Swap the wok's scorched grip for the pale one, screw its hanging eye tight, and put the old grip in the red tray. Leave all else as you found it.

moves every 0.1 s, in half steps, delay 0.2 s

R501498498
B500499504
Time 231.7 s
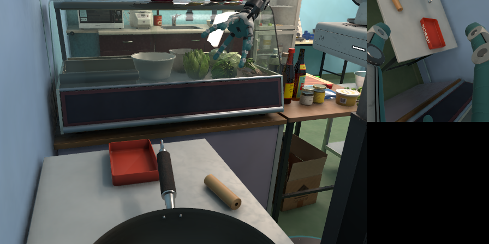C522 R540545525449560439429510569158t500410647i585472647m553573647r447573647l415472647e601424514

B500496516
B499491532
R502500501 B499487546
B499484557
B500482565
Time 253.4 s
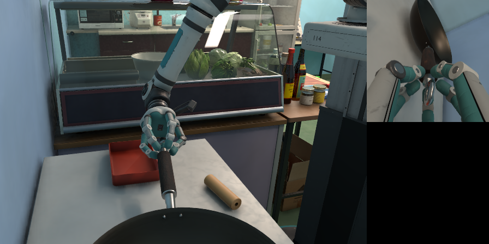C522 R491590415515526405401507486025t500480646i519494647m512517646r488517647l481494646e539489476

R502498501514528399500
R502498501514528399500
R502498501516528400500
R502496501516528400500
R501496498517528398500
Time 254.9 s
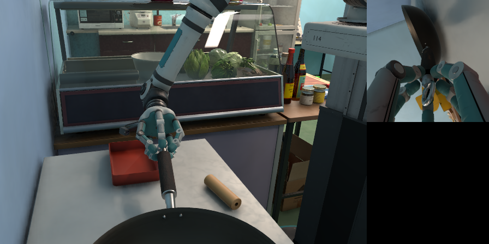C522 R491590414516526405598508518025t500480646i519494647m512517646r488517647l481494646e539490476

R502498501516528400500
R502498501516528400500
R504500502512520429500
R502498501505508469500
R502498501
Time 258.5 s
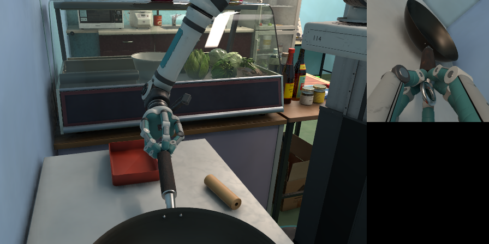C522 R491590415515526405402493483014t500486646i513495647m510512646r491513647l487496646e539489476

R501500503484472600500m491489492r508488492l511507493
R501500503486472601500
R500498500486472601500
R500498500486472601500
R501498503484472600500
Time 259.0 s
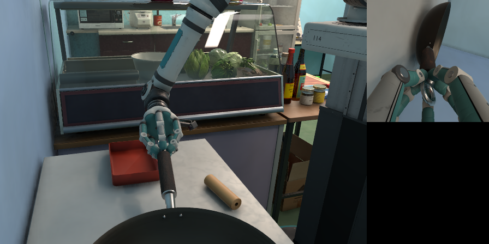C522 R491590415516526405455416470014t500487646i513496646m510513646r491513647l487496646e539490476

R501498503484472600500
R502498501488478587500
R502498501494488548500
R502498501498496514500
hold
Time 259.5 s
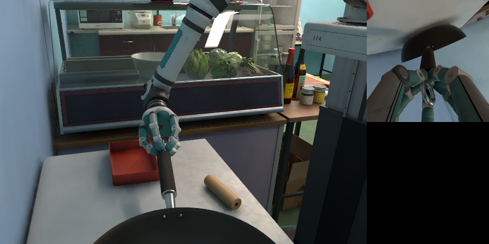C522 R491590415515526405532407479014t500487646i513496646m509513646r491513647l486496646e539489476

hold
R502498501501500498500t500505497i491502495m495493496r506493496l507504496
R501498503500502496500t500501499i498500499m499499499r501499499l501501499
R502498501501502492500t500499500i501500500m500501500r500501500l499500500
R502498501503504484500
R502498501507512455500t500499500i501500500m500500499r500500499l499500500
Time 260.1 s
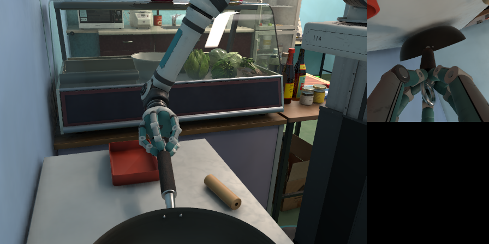C522 R491590415515526405530407480016t500486646i513495647m510514647r490514647l486495647e539490476

R502500501511520426500m500501500r499500500
R502500501514526410500t500496500i504499500m502503500r497502500l496499500
R502498501515528402500i504499500m503503500l497499500
R502496501516528400500i503499500m502503500
R504496500516526400500i502499500m501501500
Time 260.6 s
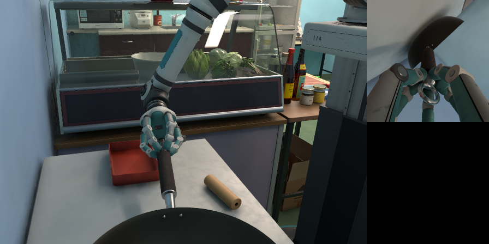C522 R491591415515526405470409470022t500483646i516495647m512516647r488516647l483495647e539490476

R504496500516528400500t500499500m499499500l499499500
R502498501514528399500r500500499
R502498501514528399500
R502498501515528397500
R503496499517528398500
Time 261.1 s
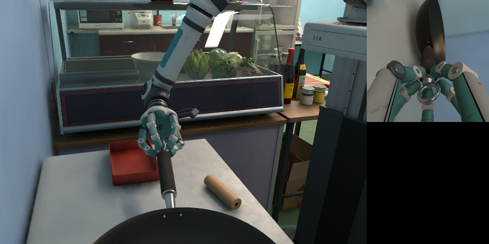C522 R491590415515526405405478479025t500480646i519494647m512517647r488517647l481494647e539489476

R503496499516528400500
R502496501514528399500
R502498501514528399500
R500498500516528400500
R500496500516528400500
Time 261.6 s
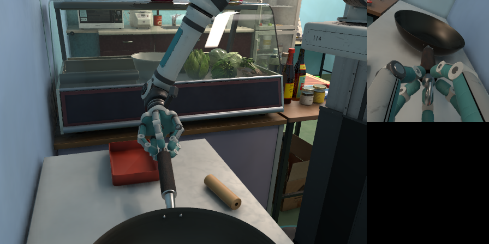C522 R491590415515526405426567506025t500480646i519494647m512516646r488517646l481494647e539489476

R502496501514528399500
R502498501515528397500
R500500500517528398500
R500498500516528400500
R502498501516528400500
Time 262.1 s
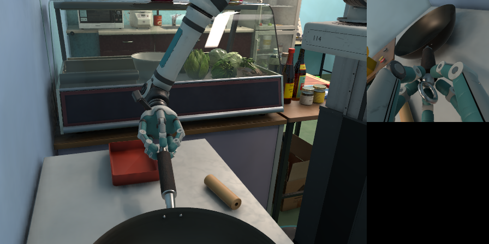C522 R491590415516526405515595528025t500480646i519494647m512516646r488517646l481494647e539489476

R502498501514528399500
R500500500514528399500
R500500500517528398500
R502498501517528398500
R502498501516528400500
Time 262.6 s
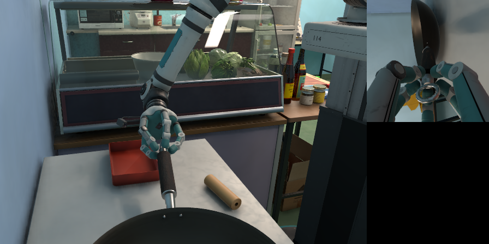C522 R490590415516526405590536525025t500480646i519494647m512516646r488517646l481494647e539490476

R502500501516528400500
R502500501516528400500
R504498502516528400500
R504498502510520428500
R502498501505508469500
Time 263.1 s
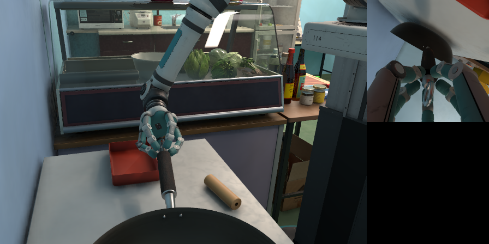C522 R490591415515526405583445498025t500480646i519494647m512516646r488517646l481494647e539490476

hold
hold
R503498499499500502500i499501500l501500500
R503498499498500504500t500504500i496502500m498497500r502497500l504501500
Ri495502500m497496500r503496500l505502500
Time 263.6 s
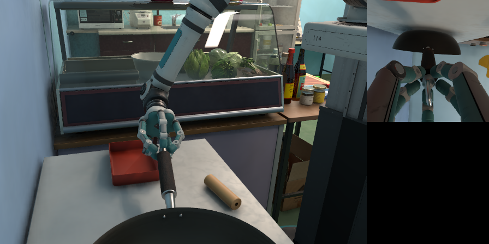C522 R490591415516526405568428491025t500480646i519494647m512516646r488517646l481494647e539490476

Rt500504500i494502500m497496500l505502500
R502498501500498504500t500504500i494502500m497496500r503496500l505502500
R502498501498496514500t500504500i496501499m500500499r500500499l501500499
R502498501492488547500t500504500i499500499m500500499r500500499l501500499
R502498501488478582500t500501499i494502497m497495498r504496498l505502498
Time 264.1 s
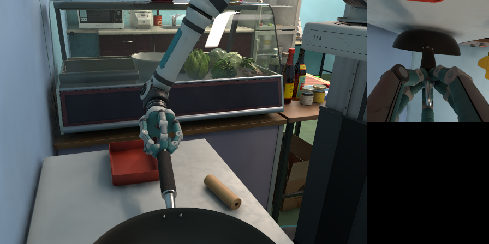C522 R490590415515526405573432493016t500486647i514496648m510514648r489514647l485495648e539490476

R502496501485472598500t500504497i490503495m494490495r508491495l510504495
R502496501484472600500t500508495i486504492m491486492r512487492l515506492
R502496501484472600500t500510494i485505491m491486491r512488491l515508491
R502496501486472601500m491487492
R502496501485472603500i486504492
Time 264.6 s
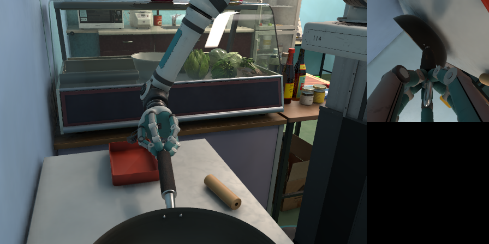C522 R490590415516526405598510519014t500487646i512496647m509512647r489513647l487494647e539490476

R504496502483472602500t500509495
R504498502484472600500l514509491
R504498502484472600500
R504498502484472600500
R504498502484472600500
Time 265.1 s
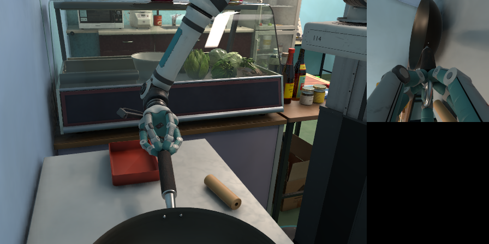C522 R491590415516526405541586531014t500487646i512496647m509512647r489513647l486495647e539489476

R502498501484472600500
R502500501484472600500
R504500502483472602500
R504500502483472602500
R504500502484472600500
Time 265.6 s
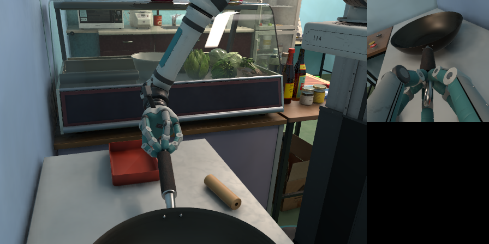C522 R491590415516526405448584515014t500487646i512496647m509512647r490513647l486495647e539489476

R502500501484474600500l514510491
R502500501484472600500
R502500501486472601500
R502500501486472601500
R502500501486472601500
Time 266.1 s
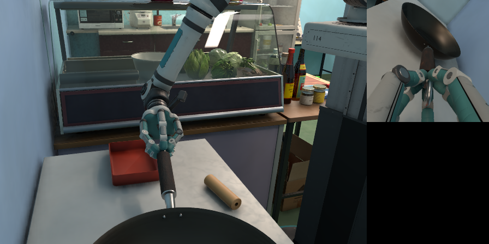C522 R491590415515526405401507486014t500487646i512496647m509512647r490513647l486495647e539489476

R502500501484472600500
R502500501484472600500
R502500501486472601500
R502498501485472603500m489488491r510487491
R500498500483472602500
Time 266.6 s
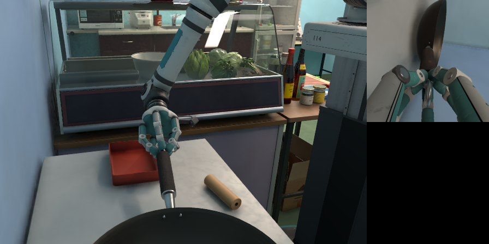C522 R491591415515526405443424470014t500487646i512496647m509512647r490514647l486495647e539490476

R500500500484472600500
R500498500486474601500
R502498501489480574500
R502498501495490535500i487503493m491487491l514510491
hold
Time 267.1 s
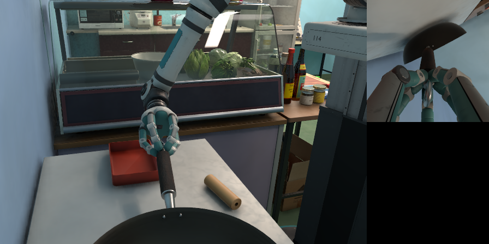C522 R491591415515526405528406479014t500487646i512496647m508513647r489513647l486495647e539490476

hold
Ri488503493l514509491
R502498501501500498500t500504498i494501497m495494496r505494496l507505496
R502498501500502496500t500499500i500501500m499500500r500500501l500501500
R502498501501502492500i501500500m500501500r500501500l499500500
R502498501503504484500
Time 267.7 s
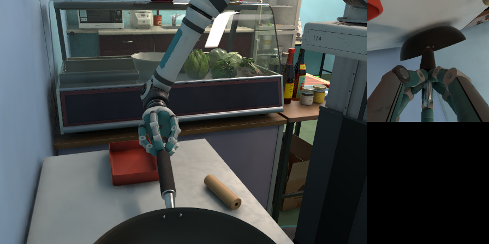C522 R490591415516526405532407480015t500487646i512496647m509513647r489514647l486495647e539490476

R501498498507512455500t500499499i501500499m500500499r500500499l500500499
R503498499511520426500i501500499m501501499r499501499l499500499
R502498501514526410500t500495500i505498499m503504499r497503499l495498499
R502498501515528402500i508498500
R502496501516528400500t500496501i506498500m501502500r499502500l497499500
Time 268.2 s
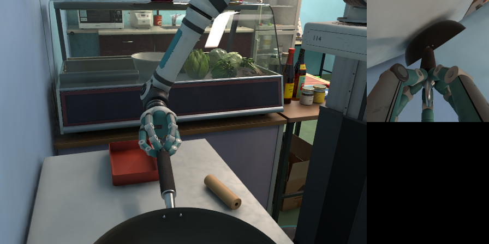C522 R491591415516526405489405472019t500485645i514495647m511515647r488515647l484495647e539490476

R504496500516528400500i503499500r501500500
R504496500516528400500m500499500r502499500
R503498499514528399500i499500500
R502498501514528399500
R502498501515528397500
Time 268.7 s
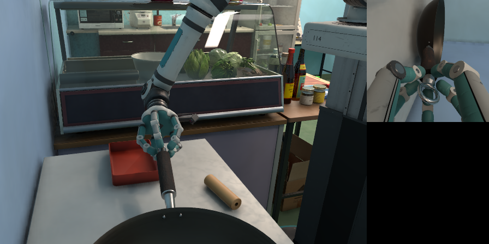C522 R491590415515527405412460475026t500480646i520493646m512517647r487517647l480493647e539489476

R502496501515528397500
R502496501516528400500
R502496501516528400500
R500498500514528399500
R501498498514528399500
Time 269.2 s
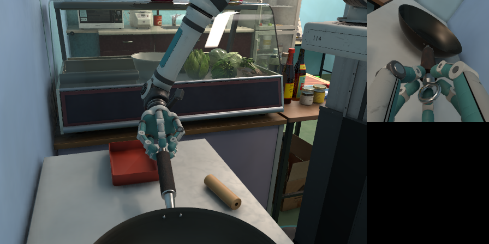C522 R491590415515527405414552501025t500480646i519493647m512517647r488517647l480493647e539489476

R503498499514528399500
R502496501516528400500
R502498501517528398500
R500498500515528397500
R500500500514528399500
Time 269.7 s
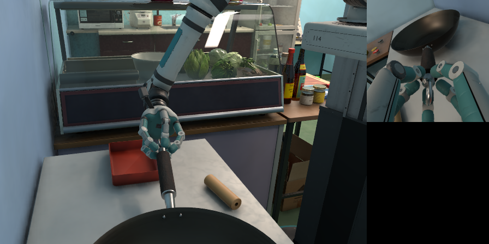C522 R490590415515527405495596526025t500480646i519493647m512517647r488517647l480493647e539489476

R500498500516528400500
R500498500516528400500
R502498501516528400500
R502498501514528399500
R502498501514528399500
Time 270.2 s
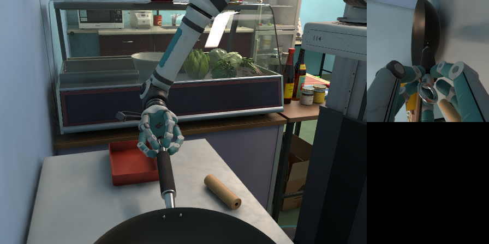C522 R490590415515526405580553528025t500480646i519493647m512517647r488517647l480493647e539490476

R502500501517528398500
R502500501517528398500
R502498501516528400500
R502498501515528402500
R502498501512520429500
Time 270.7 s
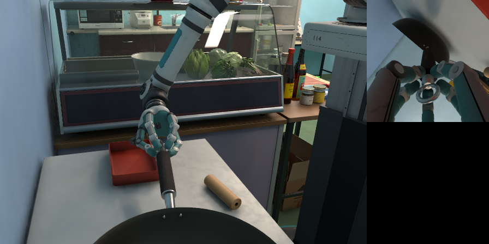C522 R490590415515526405592461504025t500480646i519493647m512517647r488517647l480493647e539490476

R504500502505508469500
hold
R502498501
hold
R502498501500500500500
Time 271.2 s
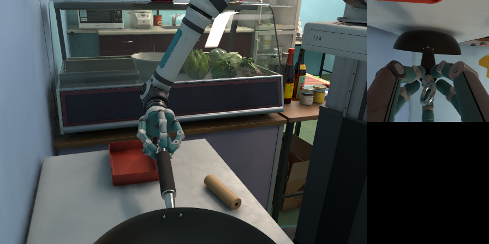C522 R490591415515526405569428491025t500480646i519493647m512517647r488517647l480493647e539490476

Rt500502500i498501500m498498500r501498500l503501500
R502498501499500502500t500505500i495502500m497496500r503496500l505502500
Rm497496500l505502500
R503498499499500502500t500505500i495502500m497496500r503496500l506502500
R503498499498498504500t500505500i495502500r500500499l506502500
R502498501499498506500t500505500i495502500m500500499r500500499l501500499
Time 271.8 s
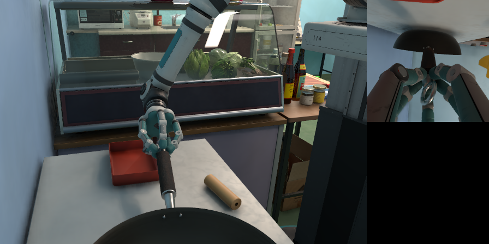C522 R490590415515526405569428491017t500485647i515495647m510514647r490514647l485495647e539490476

R503498499498494519500t500502499i496501498m497496498r503495498l505502497
R503498499492486553500t500504496i492502494m494491494r507490495l510503494
R503496499486476586500t500505496i491502494m493490494r508490494l511504494
R502496501485474598500l511505494
R502496501484472600500t500507496i491503494r509492494l511506493
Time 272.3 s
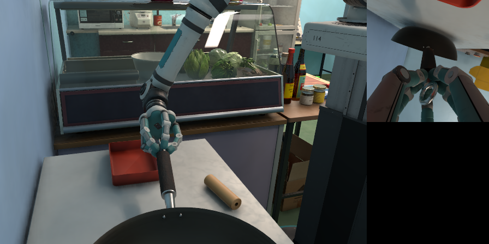C522 R490590415516526405591459504014t500486646i513496646m509513646r489512647l486494647e539490476

R502496501486472601500t500508496i489504494m493490494r510492494l512507493
R502498501486472601500i488504493m493489493r510491493l513507492
R502498501484472600500
R504498502484472600500
R504498502484474600500
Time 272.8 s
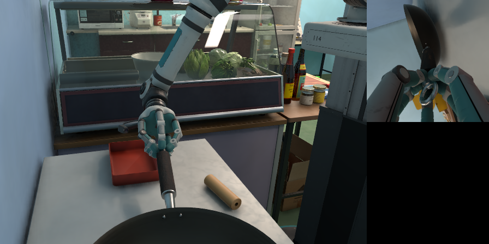C522 R490590415516526405582550527014t500487646i513496646m509512647r490512647l486495647e539490476

R502498501484474600500
R502498501484472600500
R504498502484472600500
R504498502484472600500
R504498502486474601500
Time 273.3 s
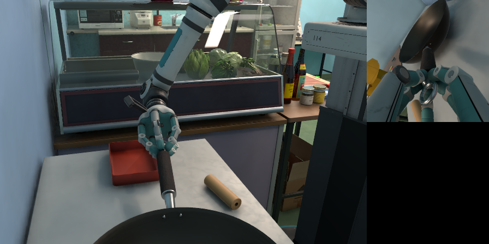C522 R490590415516526405501596526014t500487646i513495646m509512647r490512646l486495647e539489476

R504498502486474601500t500508495r511492493
R504500502484472600500
R501500503484472600500
R501500503484472600500
R502500501486472601500m491490493l512505493
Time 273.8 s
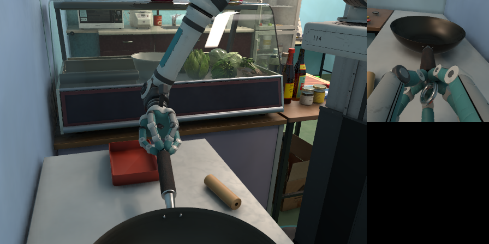C522 R491590415515526405418558503014t500487646i513495646m510512647r491513646l486496647e539489476

R503500503486472601500
R503498503485472598500
R501498503485472598500t500507496i488505493r508490494l513504493
R501498503484472600500
R500498504484472600500
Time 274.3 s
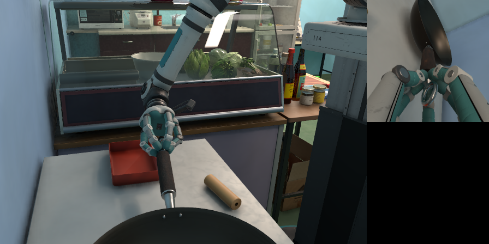C522 R491590416516526405408468476014t500487646i513495646m510512647r491514647l486496647e539489477

R500498504484474600500
R500498504487476588500
R502496505492486551500i489506493r509490493l513504493
R501496507
Rt500505498i491505495m492493495r507492495l510503495
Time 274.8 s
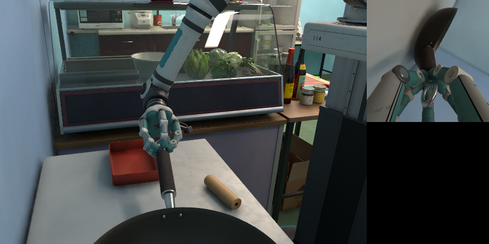C522 R490590417516526405464412470014t500487646i513495646m510512647r491513647l486496647e539490477

Rt500504498i492505495l509502495
hold
hold
R500494524504502500500l509503495
R501490547509504500500
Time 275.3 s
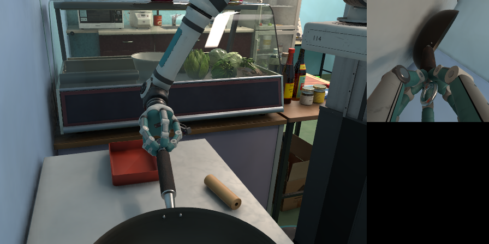C522 R490590417515526405464412470014t500487646i513496646m509513647r490513647l486495647e539490478

R508494547519506497500
R514506532528510495500
R519510522533512495500
R521512518533514495500t500506497i491505494m491491493r509491493l511504494
R521512518535514496500i489506494m491490493r510490493l512505493
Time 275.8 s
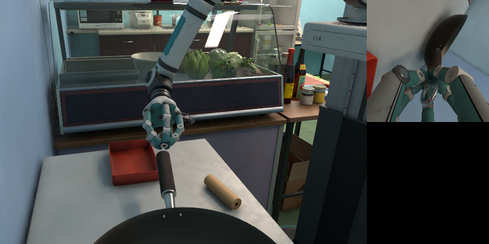C522 R492591427509544411459420457014t500487646i513496646m509513647r490513647l486495647e540477481

R521512518535512496500t500507496i489506493m490489492r510490492
R521512518533512495500
R521512518534514493500l513504493
R521512518536512494500t500505497i491505494m492491494r508492494l511503494
R521512518535512496500t500506497i490506494m491490493r509491493l512504493
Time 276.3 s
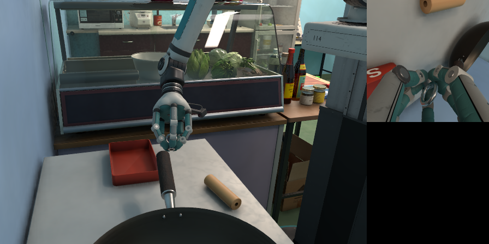C522 R497596433501569428449438440014t500487646i513496646m509513647r491513647l486496647e544463478

R521514518533512495500r510490493l513504493
R521514516533514495500
R519512517535514496500t500507496i489506493
R519512517536512494500
R519514517534512493500
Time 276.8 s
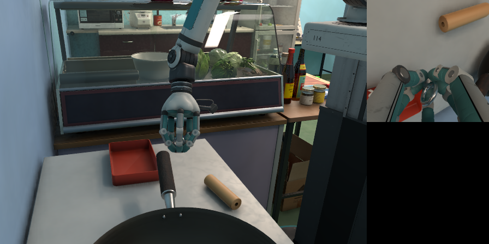C522 R502601438498588453439462431014t500487646i513496646m509513647r491513647l486496647e548454472

R521516518533514495500
R519514517532512497500t500505498i491505495m491491494r509491494l510504494
R518516514532512497500t500506497i489506494m490489493r510490493l512505493
R518526514531512494500i489506493m490489492r510489492
R516536514528512495500l512504493
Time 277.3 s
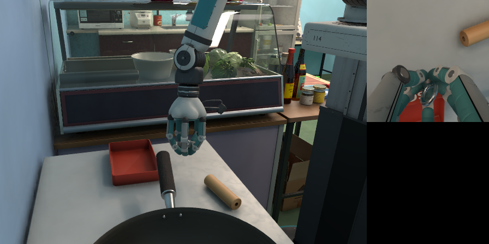C522 R506605443498598482429486431014t500487646i513496646m509513647r491513647l486496647e551452463

R511538514523510497500t500504498i493505495m492492494r507493495l509503495
R508538508516506498500
R505534504r508492494
R503524503502502501500
R503512503
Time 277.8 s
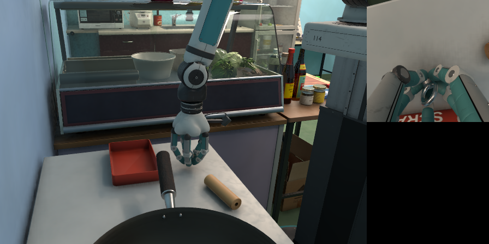C522 R508616446500600500425500434014t500487646i513496646m509513647r491513647l486496647e548459457

hold
hold
R502500501500502500500t500504498i493504496m493493495r507494495l507502496
Rt500501500i498501499m498498499r502498499l503501499
Rt500499500i501500500m500501500r499500500l499500500
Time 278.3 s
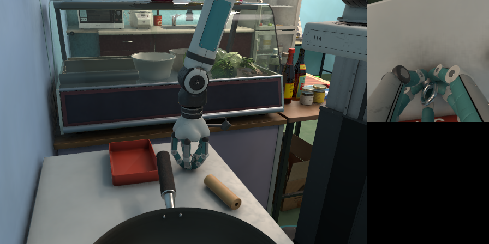C522 R509617446500600500424500435014t500487646i514496646m509513647r491513647l486496647e548461457

R501500503500498500500m500501500
R501500503500500500500t500499500i501500500m500501500r500501500
Rt500499500i501500500m500501500r500501500l499500500
R502498501t500497500i503499500m502502500r499503500l497499500
R502494501500498500500t500493499i507498499m504505499r496506499l493498499
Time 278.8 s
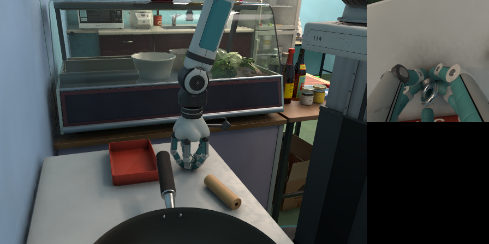C522 R509617446500600500424500435018t500485647i515495647m511514647r489514647l485495647e548461457

R502470501t500490500i509497500m505507499r495507499l491497499
R502444501t500489501i511497501m506509500r494508500l490496500
R502430501t500489500i510497500m506508500r494508500l490497500
R502434501t500493500i507498500m504505500r496505500
R499460502l496499500
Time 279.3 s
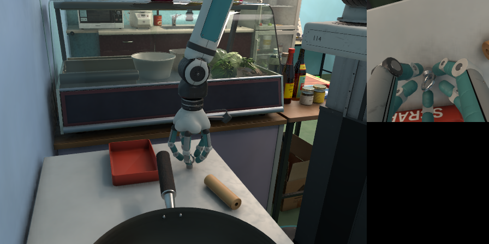C522 R509607446500600500424500435042t500472647i527491646m517523647r483524646l473491646e551452458

R499486502
hold
hold
hold
hold
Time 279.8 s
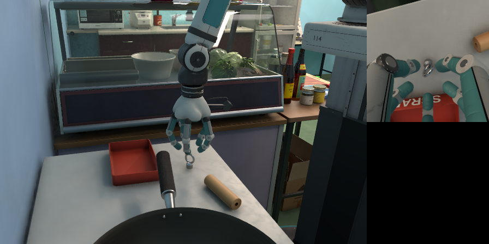C522 R508602446500600500424500435048t500468647i531490646m519526647r481526646l470490646e553449458

Rt500497501i504499502m501502501r499502501l496498502
Rt500483505i518494504m510514505r490513505l483494504
Rt500465505i546485503m522530505r478530505l453485503
Rt500455500i564479490m528539500r472538500l436479490
Rt500463496i554482484m524533495r476533495l445482484
Rt500476495i532490485
Rt500488497l486495491
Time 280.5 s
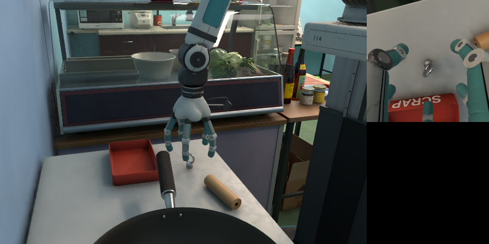C522 R508602446500600500424500435131t500426651i584473647m543559651r457559651l416473647e553449458

Rt500495498i512496490l488496491
Rt500499499
R502492501t500505500m498498500r502498500
R502480501t500508500m496495500r504495500
R503468499t500511500m494493500r506492500
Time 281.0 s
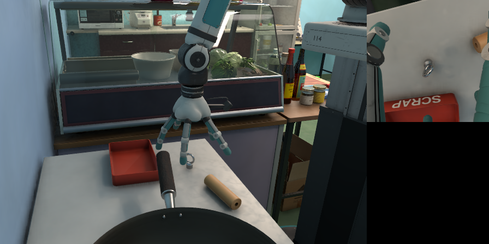C522 R508602446500600500424500435158t500410647i611464630m553572647r447572647l389464630e554448459

R502458496499502502500t500510500m494492500r506492500
R502452490499506506500t500508500m494492500r506492500
R501446483500510509500t500506500m494492500r506492500
R502450477501512512500t500505500m494492500r506491500
R500458471502512514500t500506500m494492500r506491500
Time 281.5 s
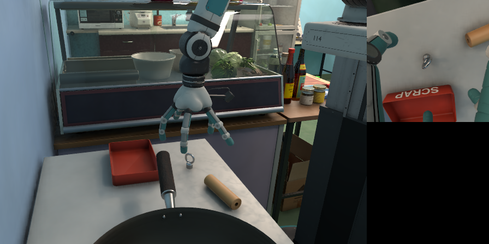C522 R509592444497600500422497437133t500425647i613463629m544561647r456560647l388463629e560439458

R499468469502512516500t500506500m494492500r506491500
R499474467500514515500t500507500m494491500r506491500
R498480464500514515500t500508500m494491500r507491500
R496486459502514514500t500508500m494491500r507491500
R492490453502514514500t500508500m494491500r507491500
